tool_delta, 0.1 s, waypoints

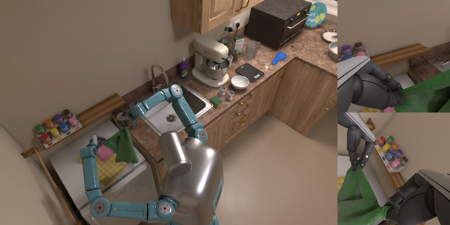R -339 1134 901, -9 99 10, -93 -12 36, 0, tips 13 40 124, 21 48 125, 5 48 126. L -465 1200 831, 38 84 40, 63 9 -77, 0, tips 16 -43 125, 25 -51 126, 4 -50 125. Base. Camera 2399, -5 75 66, 100 6 0

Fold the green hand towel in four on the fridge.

R495500505502495513500t504520492i498486494m500492496 L497502484501490499500t501479491i495515493m501506497 B500500500
